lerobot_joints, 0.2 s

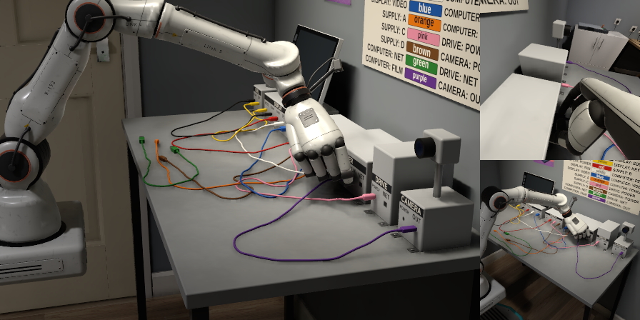R joints 9 25 87 -57 62 102, 743 -218 832, 42 4 -91, -13 -99 -10, 0, tips 20 53 153, 25 83 157, 9 64 89, -14 61 79, -31 59 72. Torso joints 290. Base. Camera 195 -1502 1327, 23 92 -31, 97 -24 -1
{"j1.pos": 9.2, "j2.pos": 24.6, "j3.pos": 86.6, "j4.pos": -56.9, "j5.pos": 61.5, "j6.pos": 101.6, "grip.pos": 0, "thumb_x.pos": 19.9, "thumb_y.pos": 53.2, "thumb_z.pos": 153.1, "index_x.pos": 25.2, "index_y.pos": 83.0, "index_z.pos": 157.3, "middle_x.pos": 9.4, "middle_y.pos": 64.1, "middle_z.pos": 88.9, "ring_x.pos": -14.2, "ring_y.pos": 61.4, "ring_z.pos": 79.4, "little_x.pos": -31.3, "little_y.pos": 59.3, "little_z.pos": 72.2, "t1.pos": 289.5, "forward.pos": 0.0, "left.pos": 0.0, "turn_left.pos": 0.0}

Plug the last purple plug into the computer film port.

{"j1.pos": 9.0, "j2.pos": 25.3, "j3.pos": 85.4, "j4.pos": -57.0, "j5.pos": 61.8, "j6.pos": 101.2, "grip.pos": 0, "thumb_x.pos": 27.1, "thumb_y.pos": 72.2, "thumb_z.pos": 144.0, "index_x.pos": 30.3, "index_y.pos": 62.0, "index_z.pos": 145.2, "middle_x.pos": 9.4, "middle_y.pos": 64.1, "middle_z.pos": 89.0, "ring_x.pos": -15.0, "ring_y.pos": 61.5, "ring_z.pos": 78.5, "little_x.pos": -30.6, "little_y.pos": 59.3, "little_z.pos": 72.4, "t1.pos": 289.5, "forward.pos": 0.0, "left.pos": 0.0, "turn_left.pos": 0.0}
